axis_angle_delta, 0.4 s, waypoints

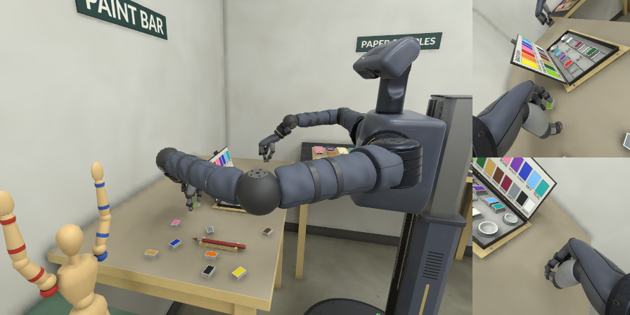R 495 -313 67, 5 1 -100, 97 25 5, 0, tips 14 38 123, 19 49 125, 6 44 68, -10 41 61, -21 40 55. L 629 180 42, 2 -7 -100, -6 100 -7, 30, tips 15 -16 124, 15 -78 126, 6 -44 74, -10 -40 66, -21 -39 59. Camera 226 866 433, 33 -90 -28, -94 -34 -1

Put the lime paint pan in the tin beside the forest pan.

right position: 0.0 0.0 0.0; rotation: 0.07 0.02 -1.00 0.6; thumb: 0.0 0.3 -0.1; index: -0.1 0.2 0.0; middle: 0.0 0.0 0.0; ring: 0.0 0.0 0.0; little: 0.1 0.0 0.1
left position: 2.2 -4.0 -1.0; rotation: 0.08 0.11 -0.99 10.3; gripper: 3.0; thumb: 0.0 0.1 0.0; middle: 0.0 0.0 0.0; ring: 0.0 0.0 0.0; little: 0.1 0.1 -0.1
